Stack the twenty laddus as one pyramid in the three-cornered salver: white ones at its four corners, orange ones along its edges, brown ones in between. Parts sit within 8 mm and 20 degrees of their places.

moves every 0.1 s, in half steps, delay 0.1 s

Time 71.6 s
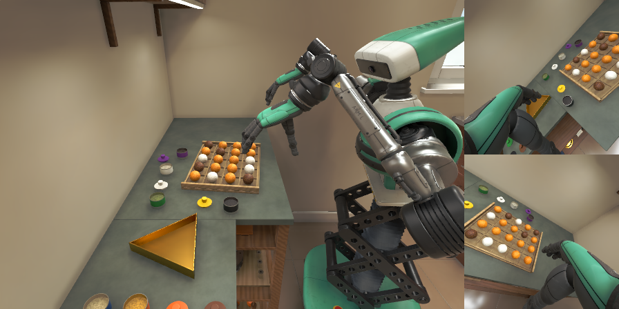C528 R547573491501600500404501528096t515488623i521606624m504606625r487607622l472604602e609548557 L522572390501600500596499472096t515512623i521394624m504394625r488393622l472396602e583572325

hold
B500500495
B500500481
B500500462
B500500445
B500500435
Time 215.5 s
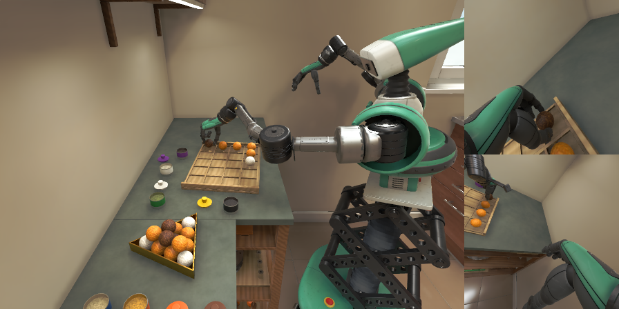C528 R584573542500600499417501555096t515488623i521606624m504606625r487607622l472604602e673559566 L472622512487599503596514476020t515479624i515430626m507456570r490460562l479460556e531584423

L499422447499496504500e484466451
L498436418499496504500
L496456398501494504500
L495474388501494504500
L496490384499492504500
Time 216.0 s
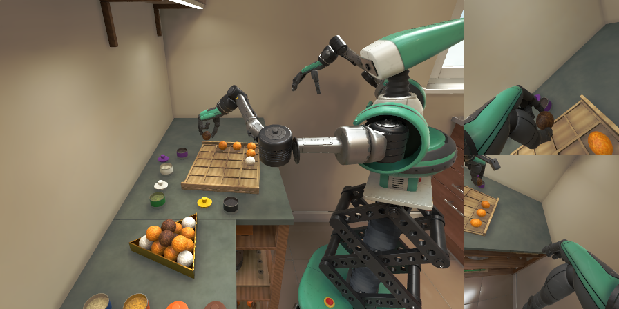C528 R584573542500600499417501555096t515488623i521606624m504606625r487607622l472604602e673559566 L471607495483599503596517480020t515478624i515431626m507456569r490460561l479460556e528579409

L498496384499492504500
L498500384499492504500e516498395
L496500384499492504500e522492396
L496500382499492504500
L498500384499492504500
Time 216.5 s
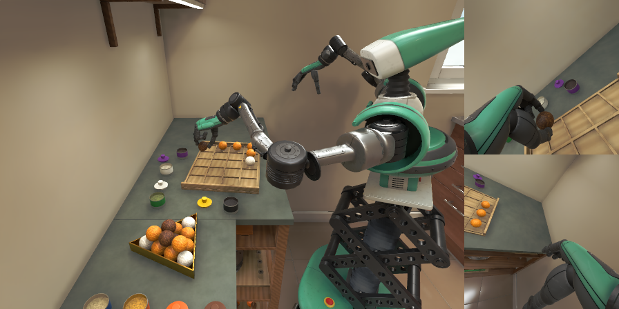C528 R584573542500600499417501555096t515488623i521606624m504606625r487607622l472604602e673559566 L470606466479598502597521486019t515478624i515431626m507456569r490460561l479460556e530579383

L498498386499492504500
L498500386499492504500
L498498384499492504500
L498498384499492506500
L498498386499492506500
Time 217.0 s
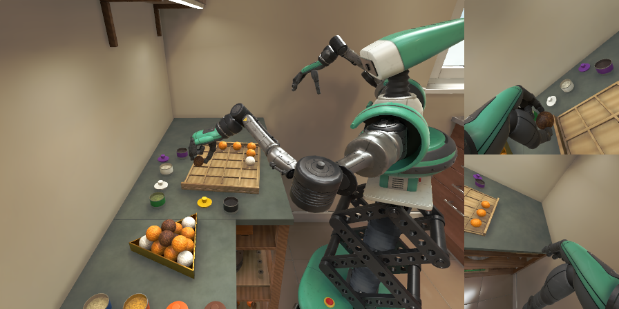C528 R584573542500600499417501555096t515488623i521606624m504606625r487607622l472604602e673559566 L469606437475597501597525493019t515478624i515431626m507456569r490460561l479460556e541577360

L498500386501492506500
L498498386501492504500
L498500384499490504500
L496498386499492504500
L498500386499492504500
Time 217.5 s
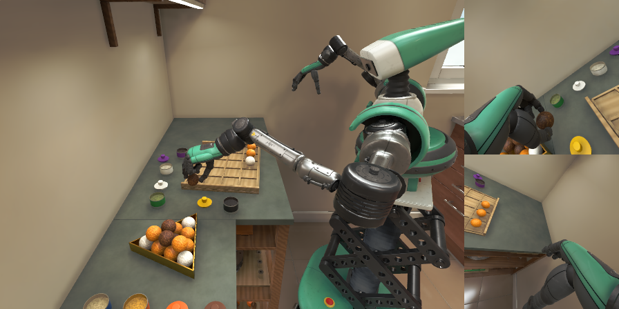C528 R584573542500600499417501555096t515488623i521606624m504606625r487607622l472604602e673559566 L468606408471596499596529500019t515478624i515431626m507456569r490460561l479460556e559571342

L498498386499492504500e572484462
L498498386499492504500e568484469
L497500390501494504500e561486476
L498506398499494504500
L497508422499496504500
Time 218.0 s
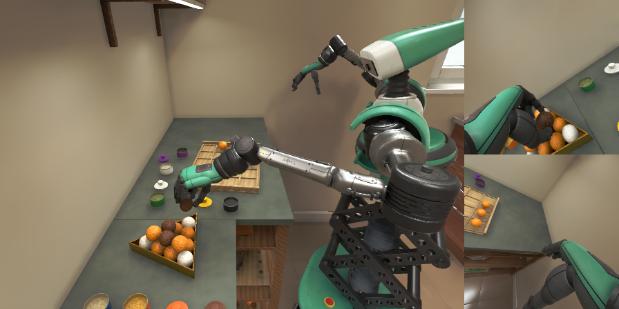C528 R584573542500600499417501555096t515488623i521606624m504606625r487607622l472604602e673559566 L467607380468595498594532506019t515478624i515431626m507456569r490460561l479460556e576566334

L499516449500496502500
L500510478
L499504494
hold
hold
hold
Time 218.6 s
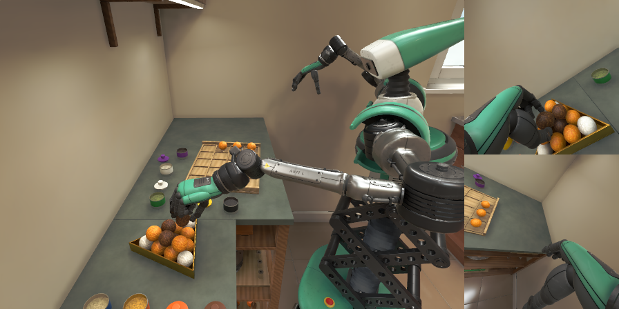C528 R584573542500600499417501555096t515488623i521606624m504606625r487607622l472604602e673559566 L467609371466594497594534508019t515478624i515431626m507456569r490460561l479460556e581564332

L498514502
L496532501
L492544501
L492542501
L494534501
L496522499
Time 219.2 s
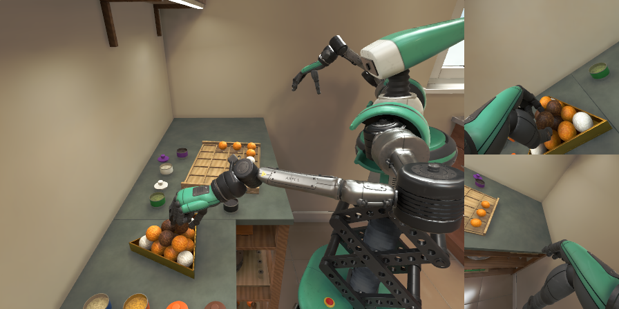C528 R584573542500600499417501555096t515488623i521606624m504606625r487607622l472604602e673559566 L465616371466594497594534508019t515478624i515431626m507456569r490460561l479460556e579565333

hold
L500502500
hold
hold
Lt500498500i501502500
L500496500t500501500i500501500
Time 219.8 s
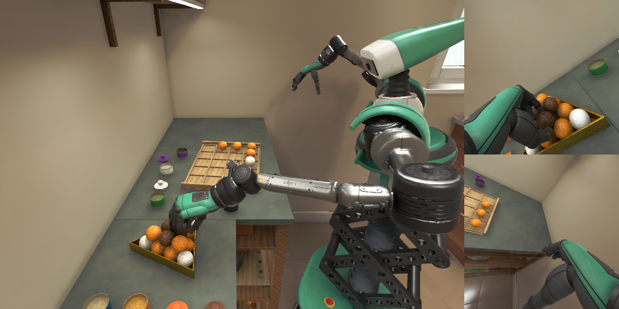C528 R584573542500600499417501555096t515488623i521606624m504606625r487607622l472604602e673559566 L465619371466594497594534508019t515478624i515431626m507456569r490460561l479460556e578565333

L500494500i500499500
L500490500t500502500i500498500
L502480500t500502500i500497500
L503464505t500504500i500495500m500500501r500500501
L512448524500502500500t500509500i500490500m500500502r500500502l500500502
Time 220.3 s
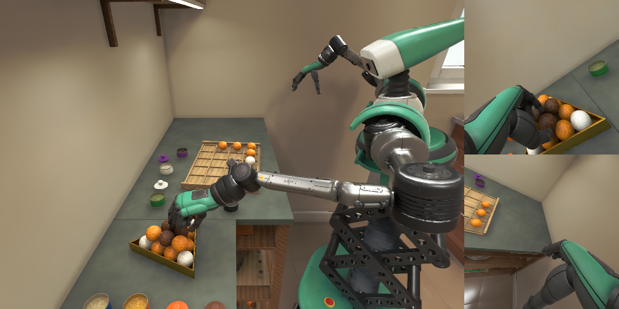C528 R584573542500600499417501555096t515488623i521606624m504606625r487607622l472604602e673559566 L465617371466594497594534508022t515480624i515429626m507456569r490460561l479460556e578565333

L524440549500504498500t500507500m500500503l500501502
L535452577500506498500t500503500i500495499m500500503r500500502l500501502
L542472595499508496500m500500503r500500502e485510503
L545490603499510496500r500500502l501500502
L544496605499510494500
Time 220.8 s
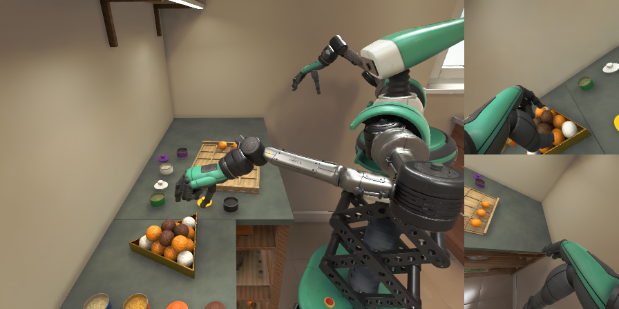C528 R584573542500600499417501555096t515488623i521606624m504606625r487607622l472604602e673559566 L471606385467594498594533504034t515487624i515420625m507456573r490460564l478461558e578565333

L547500604501510494500r500500501
L547500604501512494500
L547500604499512494500
L546500606499512494500
L546500606499512494500
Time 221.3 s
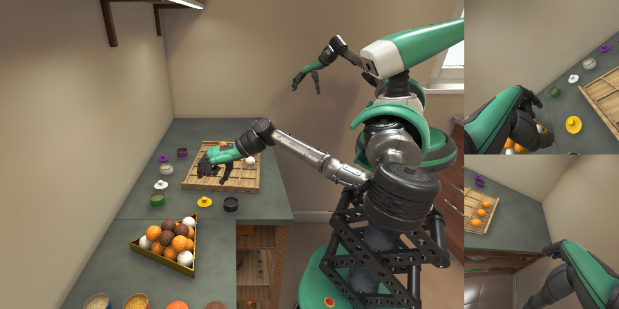C528 R584573542500600499417501555096t515488623i521606624m504606625r487607622l472604602e673559566 L483605411471596500596529495034t515487624i515420625m507456574r490460566l479461560e568567337

L545500603501512494500
L547500604499512494500
L547500604499512494500
L546500606499514494500e429522567
L546500606501514492500
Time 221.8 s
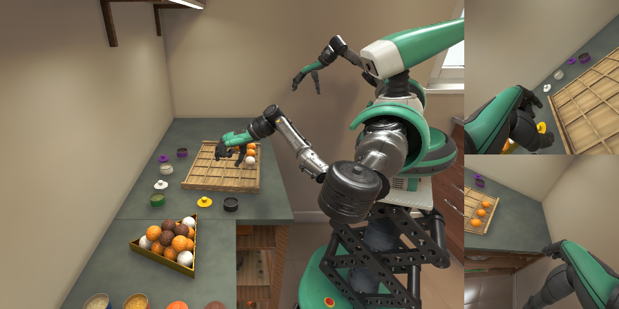C528 R584573542500600499417501555096t515488623i521606624m504606625r487607622l472604602e673559566 L495605437476597502596524485034t515487624i515420625m507456574r490460566l479461560e551573349

L546498606499512494500
L549502604499512494500
L546500606499512494500e445514594
L547502604501510494500
L545508603501510494500
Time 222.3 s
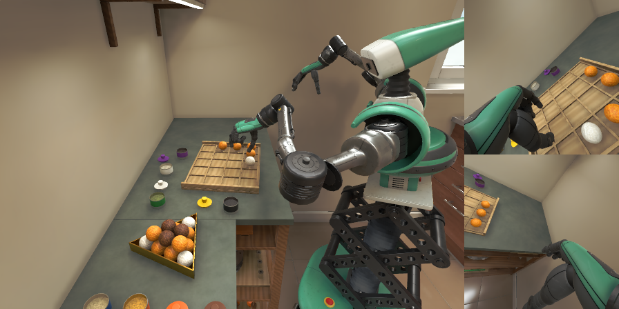C528 R584573542500600499417501555096t515488623i521606624m504606625r487607622l472604602e673559566 L507606463482598504595518475034t515487624i515420625m507456574r490460566l479461560e535578370

L545518601501510494500
L539536590499510496500
L534552573499508496500
L520554546e497518538
L511544520502502498500
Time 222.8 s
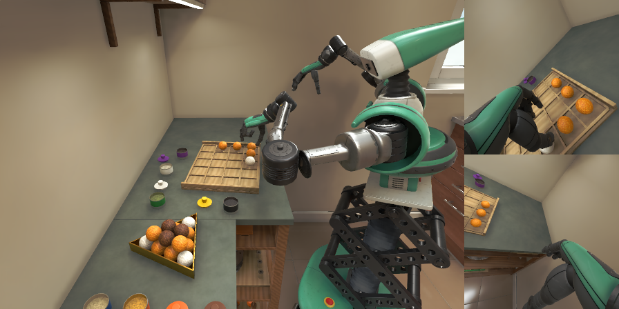C528 R584573543500600499417501555096t515488623i521606624m504606625r487607622l472604602e673559566 L518612487486599504593514467034t515487624i515420625m507456574r490460566l479461560e529583393

L503524505502502500500
hold
hold
hold
L500522500t501495500i500505500
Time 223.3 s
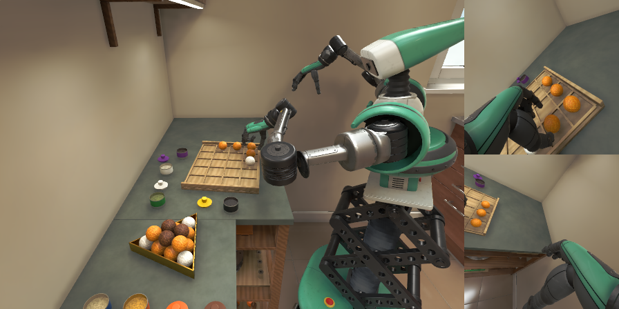C528 R584573542500600499417501555096t515488623i521606624m504606625r487607622l472604602e673559566 L519618489487599505593514466034t515487624i515420625m507456574r490460566l479461560e529585395

L500544498
L500544498t500495500i500505500
L498524500t500496500i500504500
Lt500496500i500504500
Lt500496500i500504500
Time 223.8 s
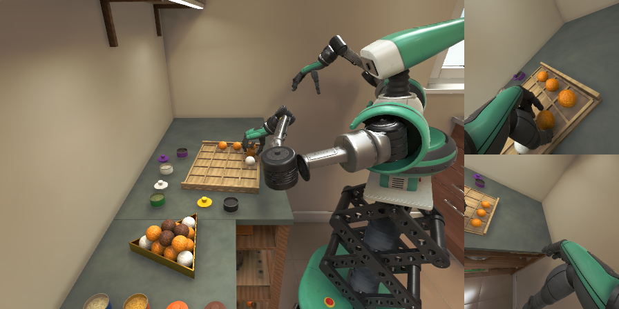C528 R584573542500600499417501555096t515488623i521606624m504606625r487607622l472604602e673559566 L519625489487599505593514466024t515480624i515426625m507456574r490460566l479461560e529588394

Lt500496500i500504500
Lt500498500i500502500
Lt500497499i500503499m500500498r500500498l500500498
L500498498t500495499i500505499m500500497r500500497
L500486498m500500497r500500497l500500497
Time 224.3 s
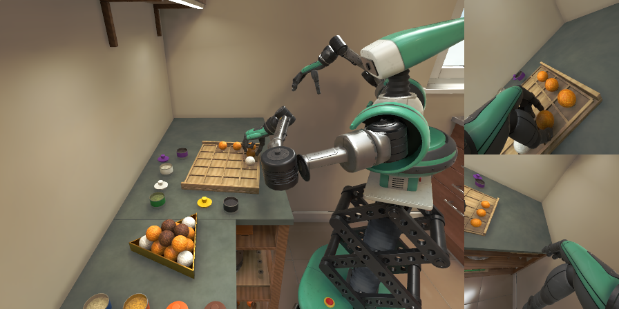C528 R584573542500600499417501555096t515488623i521606624m504606625r487607622l472604602e673559566 L519626489487599505593514466021t515479624i515428625m507456573r490460565l479461559e529588394

L500470498i501504500m500500497r500500497
L497444491500498500500m500500497r500499498l500499498
L492426478500496502500r500499498e495466485
L478422451499494504500
L465434425501492504500
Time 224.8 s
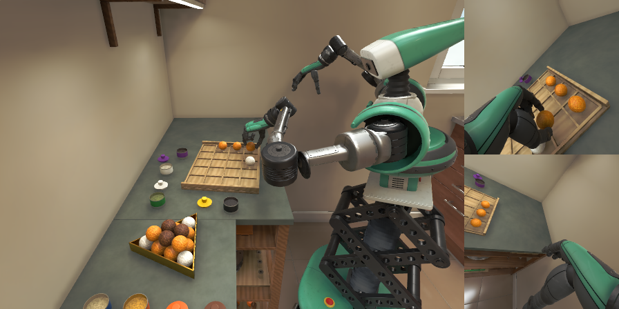C528 R584573543500600499417501555096t515488623i521606624m504606625r487607622l472604602e673559566 L518614486486599505593515467020t515478624i515429625m507456569r490459561l478460556e529584393

L456456405501490504500
L451476396501490504500
L450492394499490506500
L450496394499488506500
L452498394499488506500
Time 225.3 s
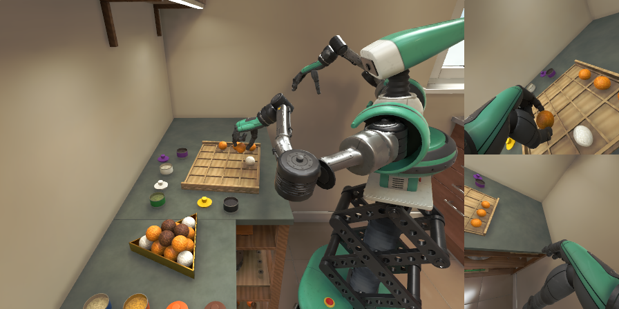C528 R584573542500600499417501555096t515488623i521606624m504606625r487607622l472604602e673559566 L506606462482598504595519475020t515477624i516429625m507456568r490459561l478460555e534579372

L452498394501486506500
L450500394501486508500
L450500394499486508500
L449498396499488506500
L449498396501486506500
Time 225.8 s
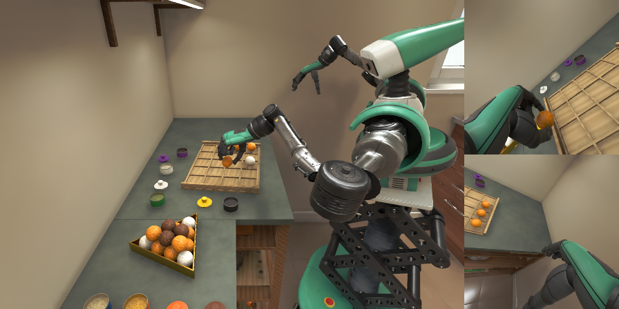C528 R584573542500600499417501555096t515488623i521606624m504606625r487607622l472604602e673559566 L493606436476597502596524486019t515477624i516429625m507456568r490459561l478460555e549574350

L450498394501486506500
L452500394501486506500e562482458
L452498394501488506500
L451498396501488508500
L450500394499488506500
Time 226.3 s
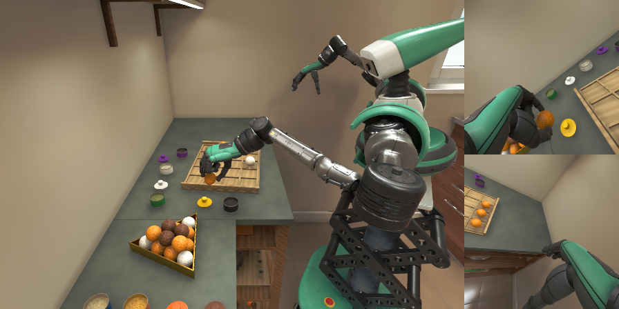C528 R584573542500600499417501555096t515488623i521606624m504606625r487607622l472604602e673559566 L480606410471596500596529497019t515477624i516429625m507456568r490459561l478460555e566568338

L449500396499488506500t501496499i500504499
L451502398501490506500
L456504405501490506500
L468510427
L480512454500494502500
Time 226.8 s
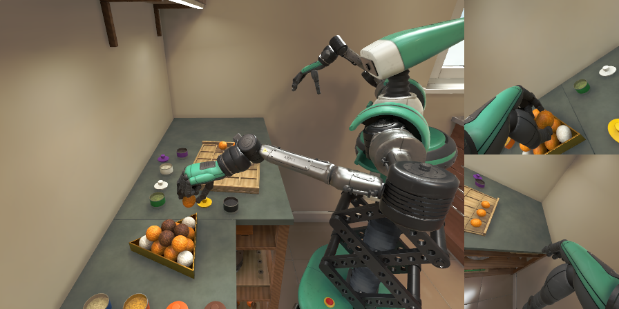C528 R584573542500600499417501555096t515488623i521606624m504606625r487607622l472604602e673559566 L468607384467594498594533506019t516477624i515430625m507456568r490459561l478460555e575565334

L489510480
hold
hold
hold
hold
L500516500e498510500
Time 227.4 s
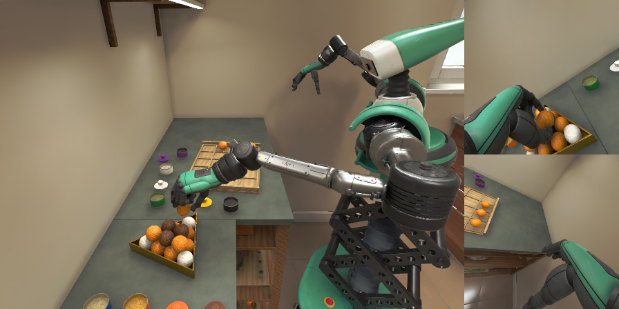C528 R584573542500600499417501555096t515488623i521606624m504606625r487607622l472604602e673559566 L466609380466594497594534508019t516477624i515430625m507456568r490459561l478460555e576565334

L498532502
L496544501
L494544501
L496534501
L496520501
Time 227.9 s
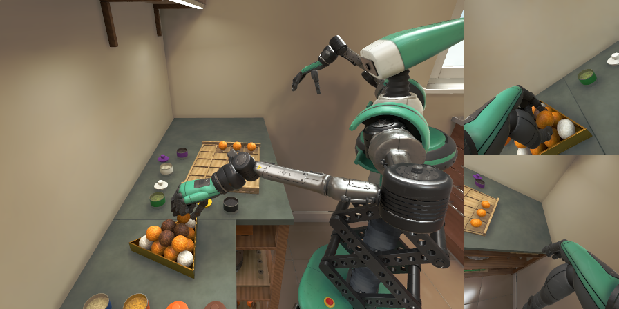C528 R584573542500600499417501555096t515488623i521606624m504606625r487607622l472604602e673559566 L465617381466594497594534508018t516477624i515430625m507456568r490459561l478460555e574566334

L498508502
hold
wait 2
Lt500498500i500502500
Lt500501500i500500501
L500494500i500499500
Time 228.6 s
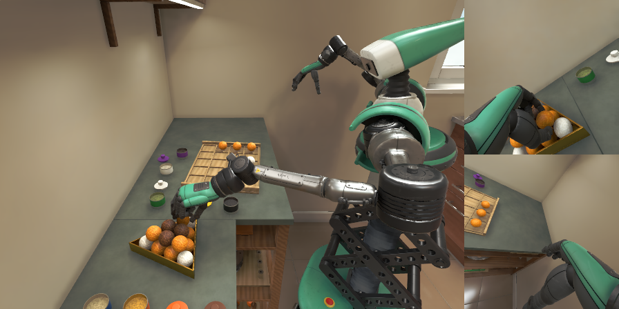C528 R584573542500600499417501555096t515488623i521606624m504606625r487607622l472604602e673559566 L465619381466594497594534508019t516477624i515430625m507456568r490459561l478460555e573567335

L500490500t500502500i500498500
L502478500t500504500i500496499m500500501r500500501l500500501
L503466505t500508500i500491500m500500503r500500502l500500502
L505448527500502500500m500500504l501501503
L511440555500504498500t500505500m500500504r500500502
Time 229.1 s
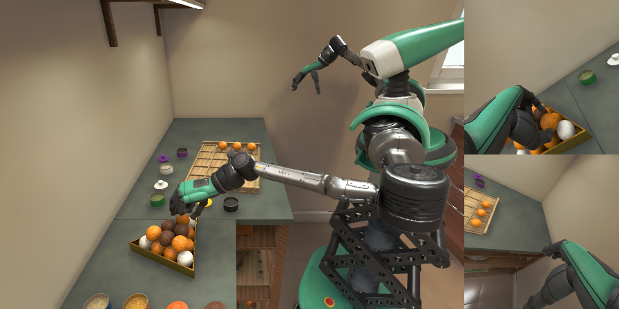C528 R584573542500600499417501555096t515488623i521606624m504606625r487607622l472604602e673559566 L465615381466594497594534508026t516481624i515425625m507456570r490459562l478460556e574566335

L516452584500506498500r500500502l500500501
L518474603499506496500r500500502l500500501
L519490613499508496500
L518496615499510494500m499500501r500501501
L519500613501510494500r500501501
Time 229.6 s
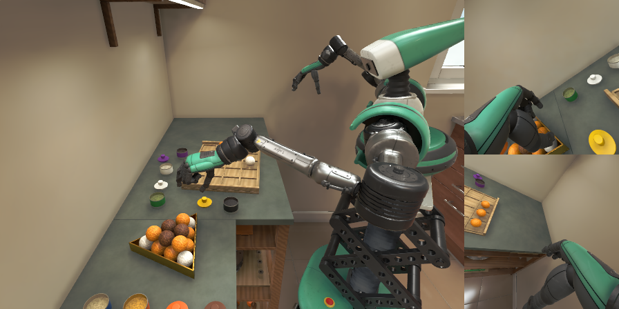C528 R584573542500600499417501555096t515488623i521606624m504606625r487607622l472604602e673559566 L469606402468595498595532503033t515486624i515420625m507456573r490459565l479461559e565568339

L521502613501510494500
L521500613501510494500
L519500613499510494500
L519498613499510494500e435520568
L519500613499510494500e441516571
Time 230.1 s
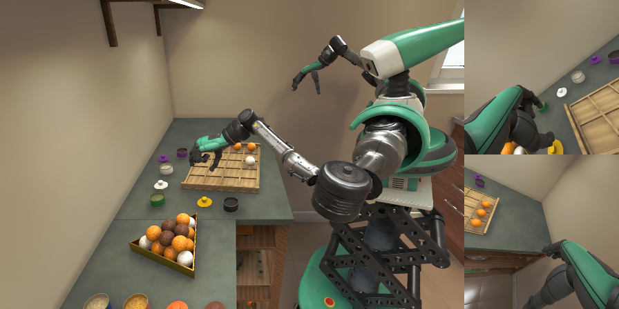C528 R584573542500600499417501555096t515488623i521606624m504606625r487607622l472604602e673559566 L474606430473596501596527495033t515486624i515420625m506457574r490460566l479461559e548575351

L519498613501510494500e443514579
L521500613501512494500e449514584
L521502613499512494500e455512585
L518498615499512496500
L519498613501510496500
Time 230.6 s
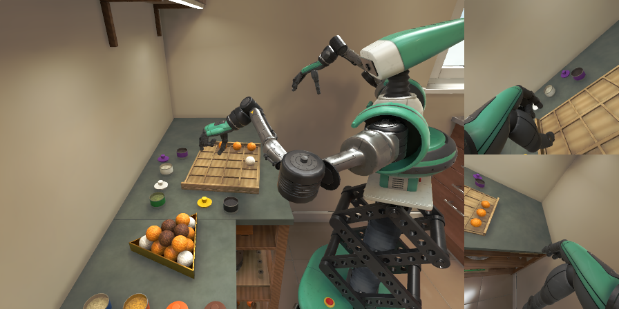C528 R584573542500600499417501555096t515488623i521606624m504606625r487607622l472604602e673559566 L479606458478598502597522486033t515486624i515420625m506457574r490460566l479461559e535578371

L521500613501510494500
L521500613501510494500
L521502613501510494500e485498599
L519508611501510496500e491496596
L519516609501508496500e499502595
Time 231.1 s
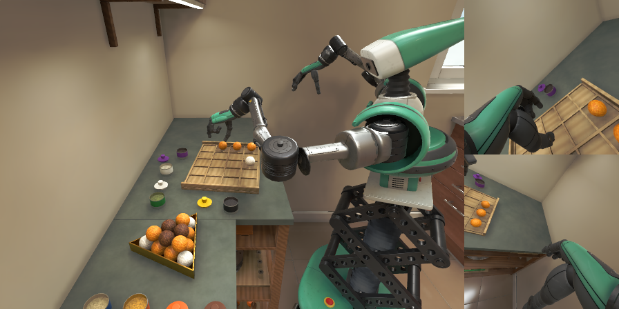C528 R584573542500600499417501555096t515488623i521606624m504606625r487607622l472604602e673559566 L484606487483599503596517477033t515486624i515420625m506457574r490460566l479461559e528580396

L517534598501508496500e505510584
L514550582501508496500
L509554550
L504544523
L501526504
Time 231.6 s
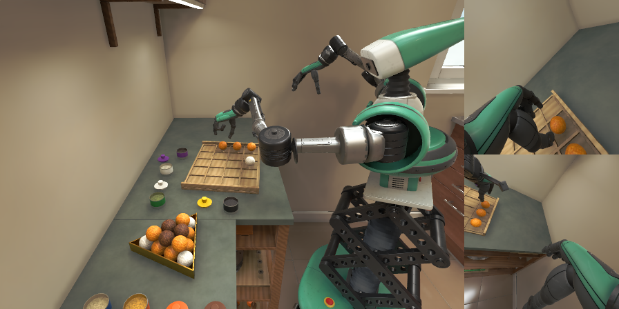C528 R584573543500600499417501555096t515488623i521606624m504606625r487607622l472604602e673559566 L488615509487599504595514471033t515486624i515420625m506457574r490460566l479461559e529582415

L500510498
hold
hold
hold
L498524500t500495500i500505500
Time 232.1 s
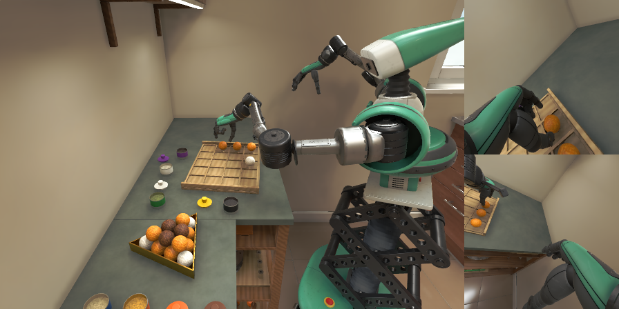C528 R584573542500600499417501555096t515488623i521606624m504606625r487607622l472604602e673559566 L488618510487599504595514471033t515486624i515420625m506457574r490460566l479461559e529584415

L498544498
L500544498i500505500
L500522500t500496500i500505500
L502508500i500505500
Lt500497500i500505500
